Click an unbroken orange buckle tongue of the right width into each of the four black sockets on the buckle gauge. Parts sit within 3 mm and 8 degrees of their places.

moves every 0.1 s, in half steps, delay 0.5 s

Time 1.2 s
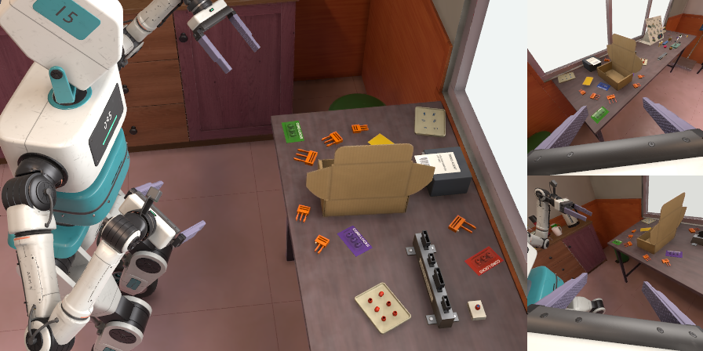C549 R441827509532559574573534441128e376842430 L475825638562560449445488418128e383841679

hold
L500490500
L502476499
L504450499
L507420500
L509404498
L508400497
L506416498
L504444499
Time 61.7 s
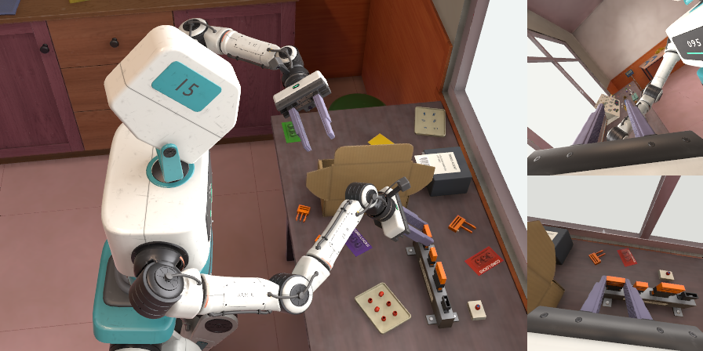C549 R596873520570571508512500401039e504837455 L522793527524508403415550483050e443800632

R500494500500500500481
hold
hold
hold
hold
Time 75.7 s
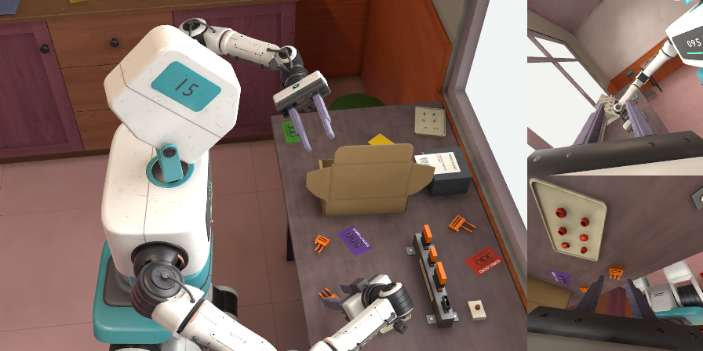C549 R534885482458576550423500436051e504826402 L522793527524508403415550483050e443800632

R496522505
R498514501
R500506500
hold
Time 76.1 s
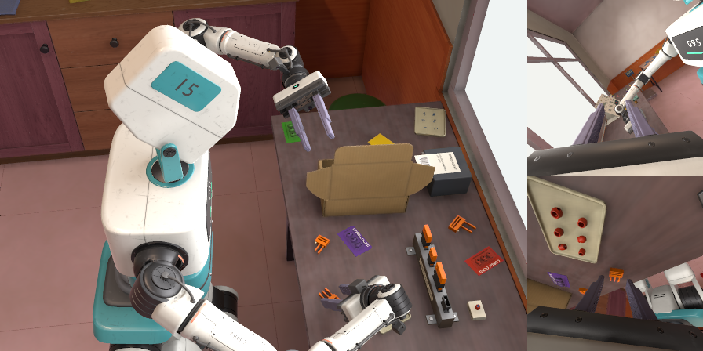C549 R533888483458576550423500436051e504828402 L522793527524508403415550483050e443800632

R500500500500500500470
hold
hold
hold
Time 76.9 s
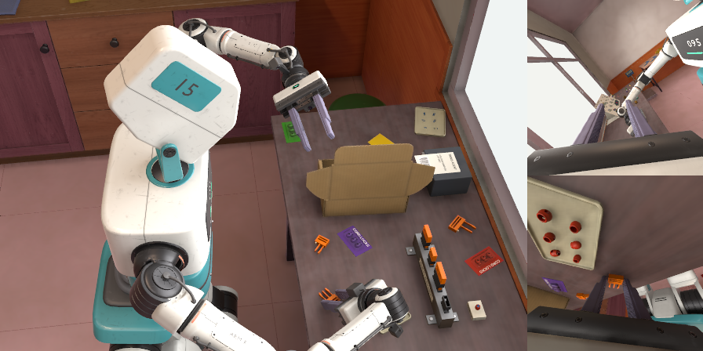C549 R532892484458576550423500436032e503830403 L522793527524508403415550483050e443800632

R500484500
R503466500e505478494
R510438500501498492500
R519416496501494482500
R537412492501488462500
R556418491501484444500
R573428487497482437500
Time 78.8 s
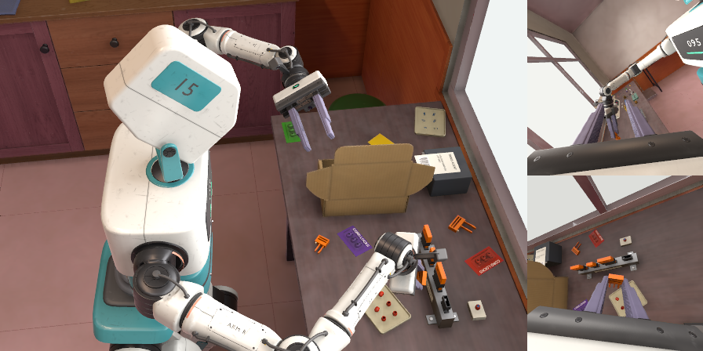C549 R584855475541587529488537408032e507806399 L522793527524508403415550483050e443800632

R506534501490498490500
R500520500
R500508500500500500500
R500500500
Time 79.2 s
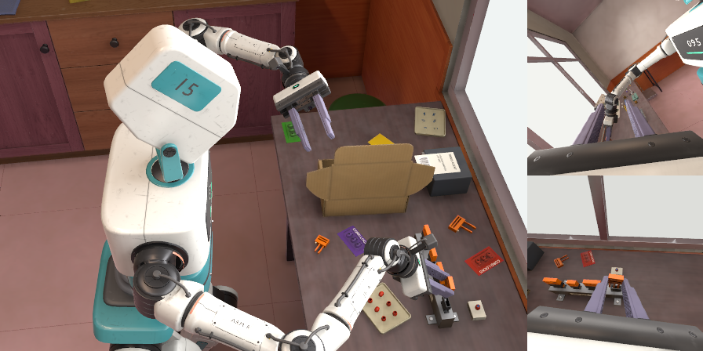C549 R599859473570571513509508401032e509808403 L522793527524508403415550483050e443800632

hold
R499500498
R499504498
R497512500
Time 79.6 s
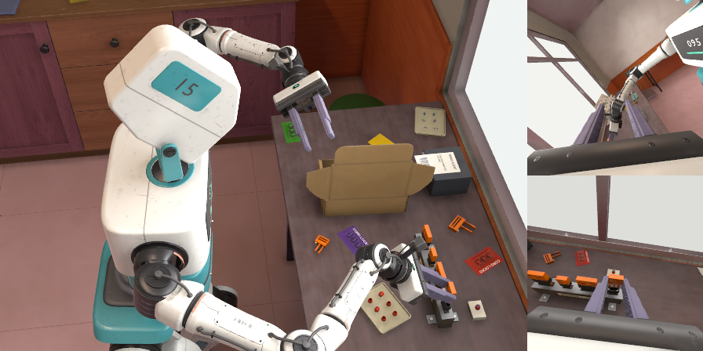C549 R601865473575566509512500401032e509812405 L522793527524508403415550483050e443800632

R498518501
R500520500
R500512500
R500504500
hold
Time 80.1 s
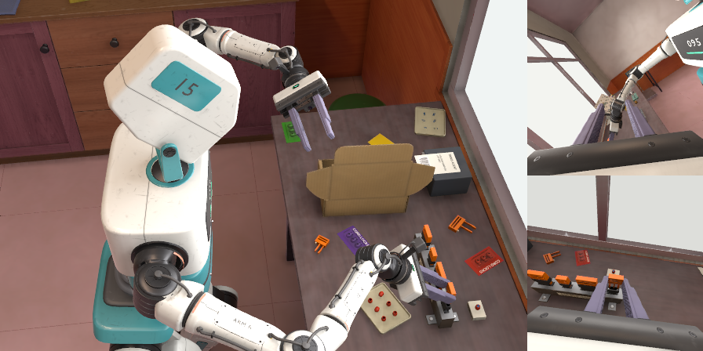C549 R601866472575566509511500401032e509813404 L522793527524508403415550483050e443800632

hold
R500508500e501498502
R500518500e501504504
R500520500e500508503
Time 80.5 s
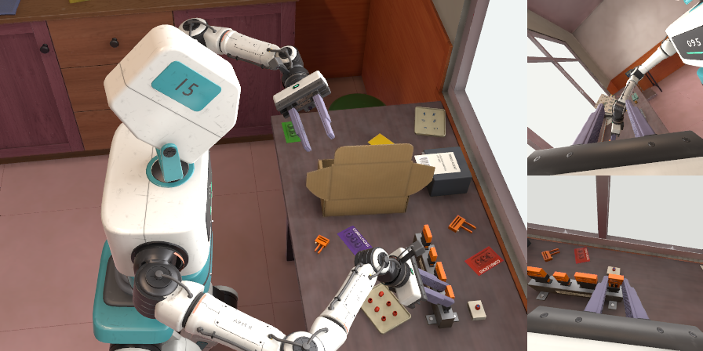C549 R600869472575566509512500401032e509814405 L522793527524508403415550483050e443800632

R500520500e500508503
R499520498
R499518498498500501500
R498522497498500504500
R494532495498500507500
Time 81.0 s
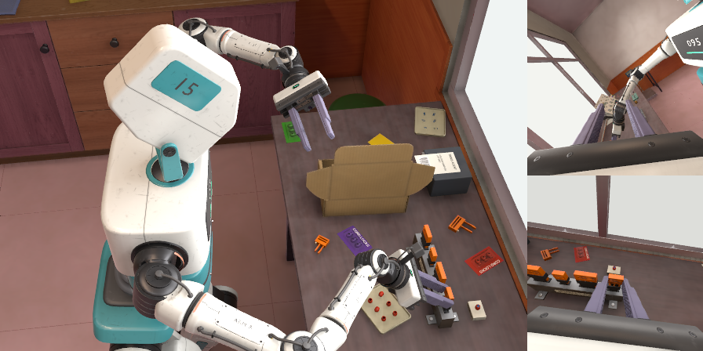C549 R601872472575566509511500401032e509815405 L522793527524508403415550483050e443800632

R494542492497502510500
R493552490
R493554490497500512500
hold
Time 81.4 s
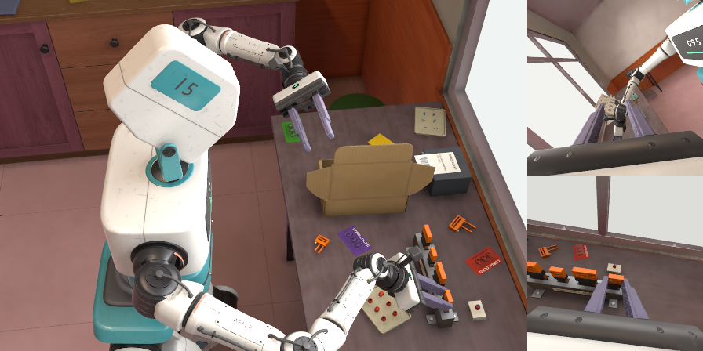C549 R601874472575565509512500401032e509816405 L522793527524508403415550483050e443800632

hold
hold
R495532494498502507500
R498514497498502504500
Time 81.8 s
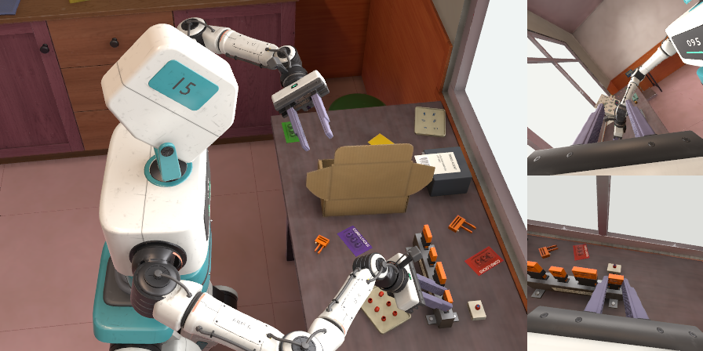C549 R601874472576565509512500401032e508817406 L521792527524508403415550483050e443800632

R500502500500500503500
R500494500500500500500
R501492502
hold
hold
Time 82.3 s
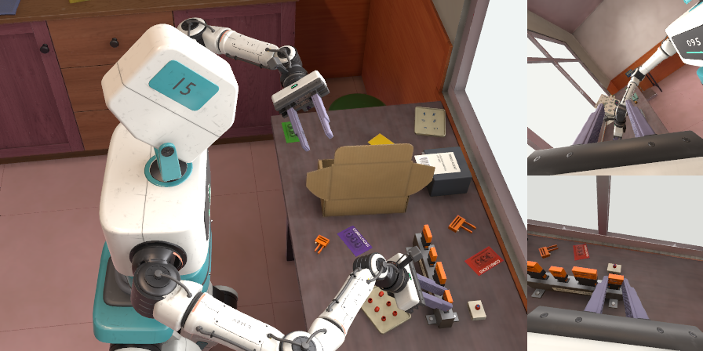C549 R601874472576565509512500401032e508817406 L522793527524508403415550483050e443800632

R500500500500500500500
hold
hold
hold
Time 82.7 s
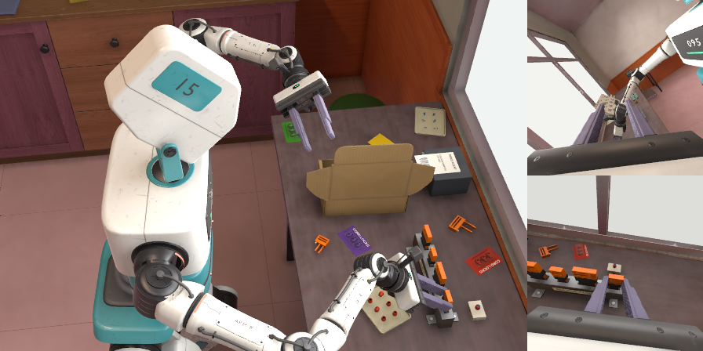C549 R601874472575566509512500401032e509816405 L522793527524508403415550483050e443800632

hold
hold
hold
hold
R500500500500500500511
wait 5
R497498500
R492486499
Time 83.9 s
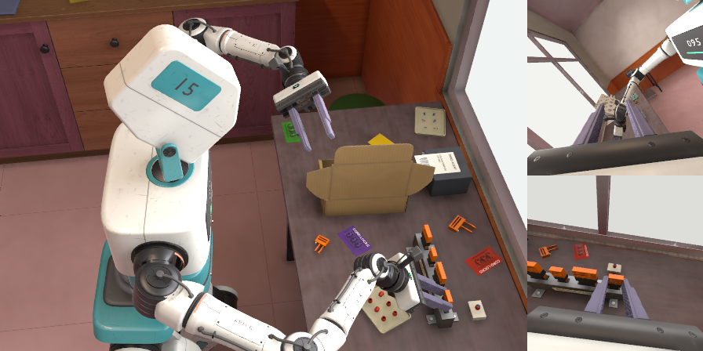C549 R601874472575566509512500401032e509816405 L522793527524508403415550483050e443800632

R483468498500500497512
R468446497
R456428495500500500500
R451422495
R452428493
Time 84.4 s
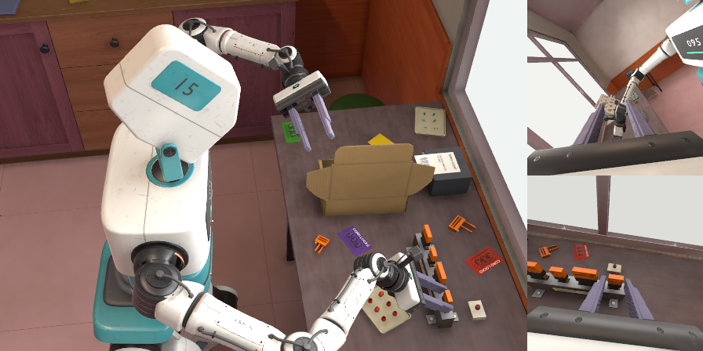C549 R600873472575566509512500401043e508815405 L522793527524508403415550483050e443800632

R464448495
R479470498
R492488499
hold
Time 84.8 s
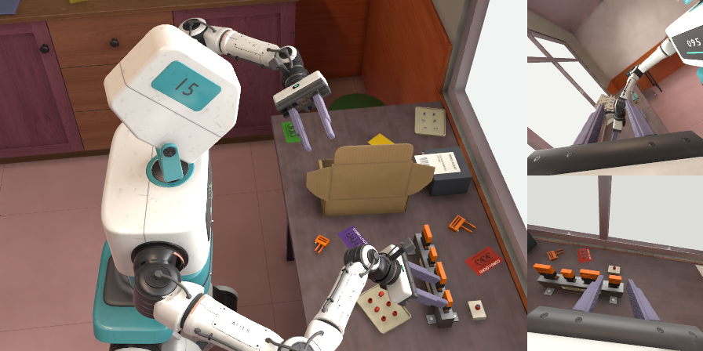C549 R594862472576564509512500401055e507811400 L522793527524508403415550483050e443800632

R500500500
hold
hold
hold
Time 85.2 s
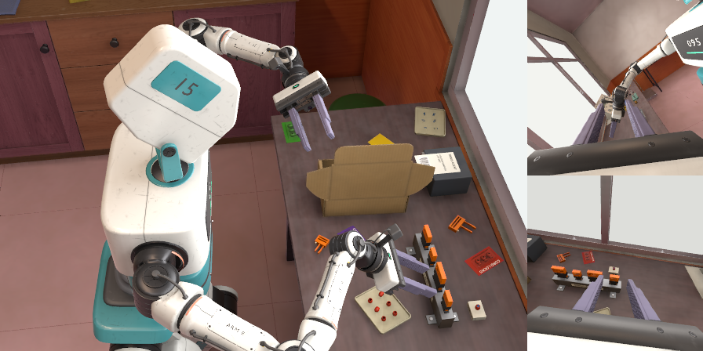C549 R586850471576565509512500401055e505806396 L522793527524508403415550483050e443800632

hold
hold
hold
hold
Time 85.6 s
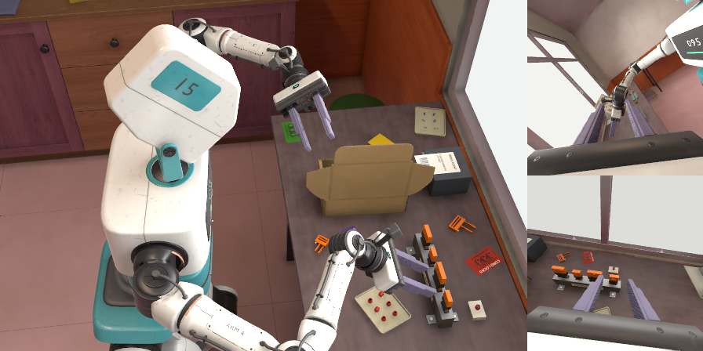C549 R586850471576565509512500401055e505805396 L522793527524508403415550483050e443800632

hold
hold
hold
hold
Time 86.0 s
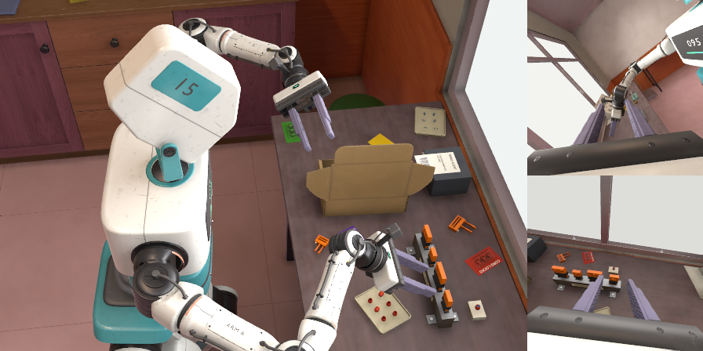C549 R586850471576565509512500401055e505805396 L522793527524508403415550483050e443800632

done
